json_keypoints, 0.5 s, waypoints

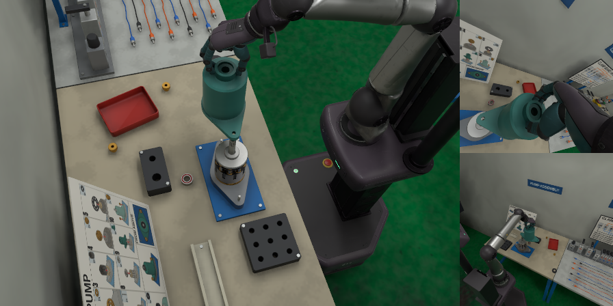R 483 -44 1245, 0 0 -100, 91 -42 0, 42, tips 15 17 124, 23 74 125, 6 75 126, -10 43 56, -22 42 51. Base. Camera 686 576 2022, -17 -46 -87, -96 28 4
{"arm": {"points": [483.1, -43.8, 1364.7, 455.3, -30.5, 1244.6, 511.6, -56.8, 1244.7], "thumb": [15.2, 17.4, 124.5], "index": [23.5, 74.3, 125.4], "middle": [6.0, 74.9, 125.6], "ring": [-10.4, 43.2, 56.1], "little": [-22.1, 41.9, 50.5]}, "base": [0.0, 0.0, 0.000]}

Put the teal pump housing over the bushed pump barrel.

{"arm": {"points": [480.3, 21.5, 1373.2, 459.0, 31.8, 1253.2, 502.1, 11.8, 1253.3], "thumb": [16.8, 46.4, 116.5], "index": [22.6, 57.7, 121.3], "middle": [5.7, 59.8, 120.6], "ring": [-10.8, 42.6, 55.9], "little": [-21.7, 41.9, 50.4]}, "base": [0.2, 0.5, 0.000]}
